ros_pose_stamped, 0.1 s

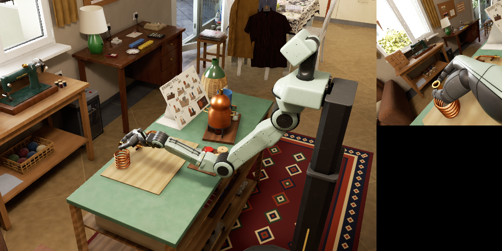R 890 79 150, 73 43 -52, 51 -86 0, 9, tips 19 36 149, 21 75 150, 8 52 82, -13 48 73. Base. Camera -153 1449 1314, 37 -77 -52, -90 -44 1
pose: {position: {x: 0.8899, y: 0.0794, z: 0.1504}, orientation: {x: -0.842, y: -0.229, z: -0.470, w: 0.128}}
gripper: {position: 0.0087}
thumb: {thumb_x: 0.0193, thumb_y: 0.0361, thumb_z: 0.1485}
index: {index_x: 0.0210, index_y: 0.0755, index_z: 0.1499}
middle: {middle_x: 0.0083, middle_y: 0.0523, middle_z: 0.0815}
ring: {ring_x: -0.0134, ring_y: 0.0485, ring_z: 0.0726}
base: {forward: 0.0000, left: 0.0000, turn_left: 0.000}

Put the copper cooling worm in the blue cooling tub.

pose: {position: {x: 0.8899, y: 0.0783, z: 0.1614}, orientation: {x: -0.842, y: -0.229, z: -0.471, w: 0.128}}
gripper: {position: 0.0000}
thumb: {thumb_x: 0.0204, thumb_y: 0.0488, thumb_z: 0.1454}
index: {index_x: 0.0228, index_y: 0.0635, index_z: 0.1466}
middle: {middle_x: 0.0083, middle_y: 0.0523, middle_z: 0.0781}
ring: {ring_x: -0.0134, ring_y: 0.0496, ring_z: 0.0701}
base: {forward: 0.0002, left: 0.0000, turn_left: 0.000}
